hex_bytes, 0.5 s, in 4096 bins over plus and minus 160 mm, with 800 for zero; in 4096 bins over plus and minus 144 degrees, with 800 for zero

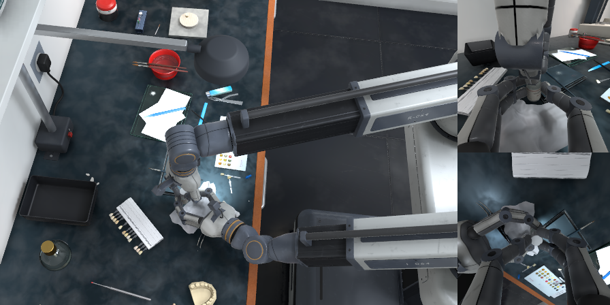R -48 1103 471, -1 100 0, -70 -1 72, 7, tips 0 -11 144, 12 13 146, -12 13 146. L -47 1137 470, -74 27 62, 65 6 76, 17, tips 0 18 145, 12 -16 146, -12 -16 146. Camera 1180, 5 88 47, 100 -6 0

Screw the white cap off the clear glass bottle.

7C68197FE80280148CFFF8008008008008008008008008008067F580573A808837FCA8007947A68008557C780085E7C2
